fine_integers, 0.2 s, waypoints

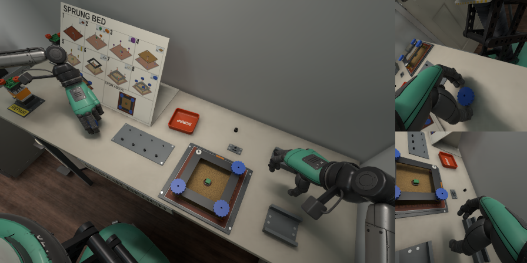R 561 -265 107, 0 0 -100, 44 90 0, 54, tips 15 12 124, 24 81 125, 6 81 125, -10 40 66, -21 40 60. L 354 319 20, 0 0 -100, 27 96 0, 54, tips 15 -12 124, 23 -81 125, 6 -81 125, -10 -40 65, -21 -39 60. Base. Camera 257 -211 603, 45 34 -83, 65 -76 4
56114,-26538,10667,7080,30600,65,5410,1492,1183,12437,2372,8084,12544,599,8102,12521,-972,4012,6585,-2096,3960,5956,35353,31868,2042,-4263,-31098,-48,5382,1514,-1244,12399,2338,-8112,12546,647,-8140,12508,-957,-4050,6548,-2146,-3931,5951,0,0,0

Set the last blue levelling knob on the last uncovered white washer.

56060,-26598,10600,7081,30600,67,5447,1503,1117,12432,2370,8103,12545,593,8070,12516,-978,4002,6580,-2158,3973,5797,35423,31861,1571,-4411,-31180,-65,4627,1514,-1744,12399,2338,-7612,12546,647,-7640,12508,-958,-4052,6503,-2124,-3929,5925,28,34,-4
